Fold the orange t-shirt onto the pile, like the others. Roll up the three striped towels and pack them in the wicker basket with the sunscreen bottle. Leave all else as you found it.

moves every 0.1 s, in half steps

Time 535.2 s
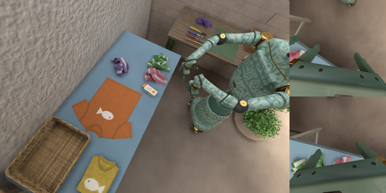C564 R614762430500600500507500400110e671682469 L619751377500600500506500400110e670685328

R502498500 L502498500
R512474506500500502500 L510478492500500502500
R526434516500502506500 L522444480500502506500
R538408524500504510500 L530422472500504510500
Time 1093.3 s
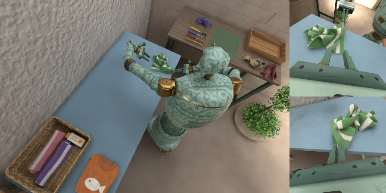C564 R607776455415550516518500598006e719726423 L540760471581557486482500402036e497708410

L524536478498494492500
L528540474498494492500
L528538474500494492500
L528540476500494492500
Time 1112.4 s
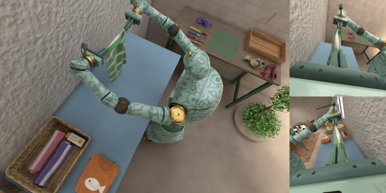C564 R484666449453524415412500548005e574679475 L457666400547525585588500452005e489677316

B502499525
B502500516
hold
hold
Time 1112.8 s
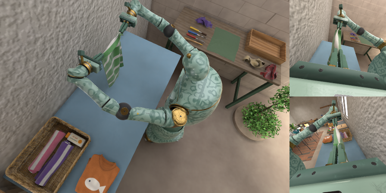C564 R478666442458524412410500543005e567679473 L454666392542525587590500457005e491677310

hold
hold
hold
hold
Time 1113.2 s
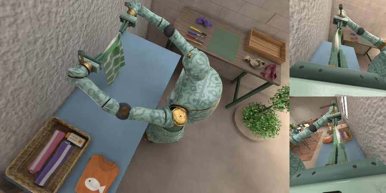C564 R478666442458524412410500543005e567679473 L455666392542525587590500457005e491677310

hold
hold
hold
hold
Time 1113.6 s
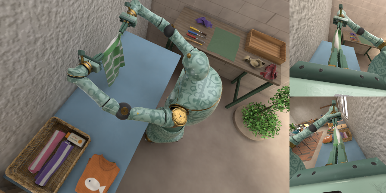C564 R478666443458524412410500543005e567679473 L455666392542525587590500457005e491677310

hold
hold
hold
hold
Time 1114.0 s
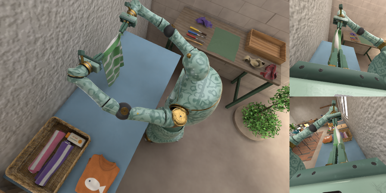C564 R478666443458524412410500543005e567679473 L455666392542525587590500457005e491677310

hold
hold
hold
hold
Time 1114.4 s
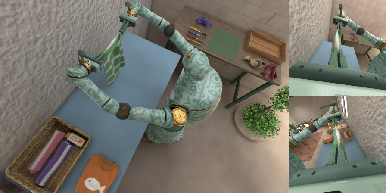C564 R478666443458524412410500543005e567679473 L455666392542525587590500457005e491677310

hold
hold
hold
hold
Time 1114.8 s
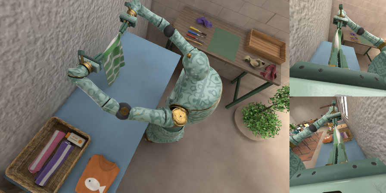C564 R478666443458524412410500543005e567679473 L455666392542525587590500457005e491677310

hold
hold
hold
hold
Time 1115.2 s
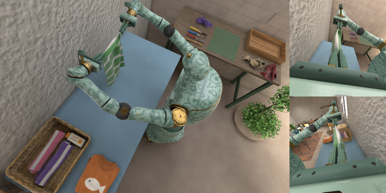C564 R478666443458524412410500543005e567679473 L455666392542525587590500457005e491677310

hold
hold
hold
hold
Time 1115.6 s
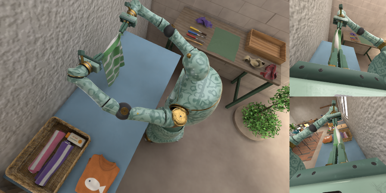C564 R478666443458524412410500543005e567679473 L455666392542525587590500457005e491677310

hold
hold
hold
hold
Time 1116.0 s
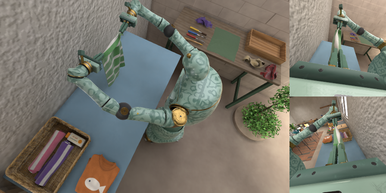C564 R478666443458524412410500543005e567679473 L455666392542525587590500457005e491677310

hold
hold
hold
R498518502 L498518504
